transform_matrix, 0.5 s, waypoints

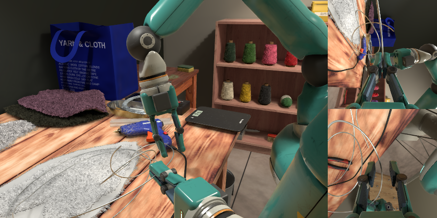R 462 -77 142, -22 23 -95, -97 -17 18, 28. L 495 44 163, 46 -89 0, 0 0 100, 0. Camera 504 452 446, -5 -93 -37, -100 6 -2
right matrix: 0.116 -0.969 -0.220 0.462 -0.958 -0.168 0.233 -0.077 -0.263 0.183 -0.947 0.142; gripper: 0.028
left matrix: 0.886 -0.005 0.465 0.495 0.465 0.001 -0.886 0.044 0.004 1.000 0.003 0.163; gripper: 0.000

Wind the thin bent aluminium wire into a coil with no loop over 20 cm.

right matrix: 0.117 -0.969 -0.219 0.462 -0.958 -0.168 0.233 -0.077 -0.263 0.182 -0.947 0.142; gripper: 0.000
left matrix: 0.886 -0.005 0.464 0.495 0.464 0.001 -0.886 0.044 0.004 1.000 0.003 0.163
